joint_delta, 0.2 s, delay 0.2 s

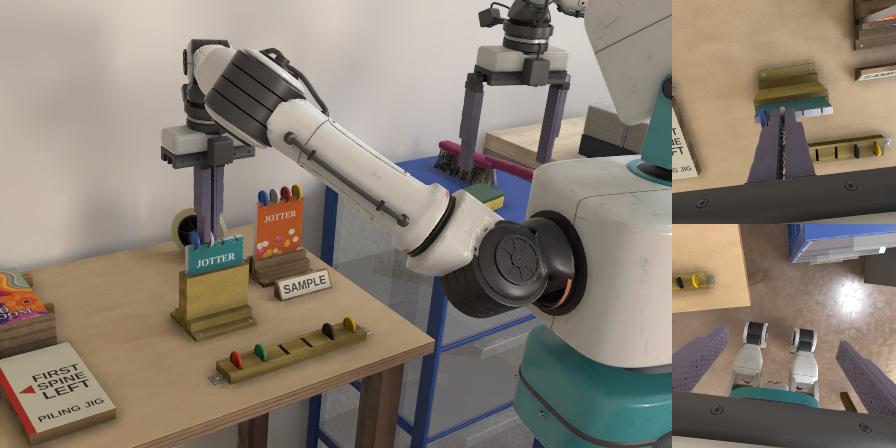R joints 133 9 -96 82 -48 97 -106, 372 14 295, 0 0 -100, 0 -100 0, 128. L joints -39 132 29 76 -55 82 -158, 498 439 159, 0 -1 -100, 24 -97 1, 3. Torso joints 271. Base. Camera -583 712 671, 84 -37 -40, -38 -92 8

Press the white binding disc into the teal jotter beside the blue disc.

L500499499501500499500515 B500500500
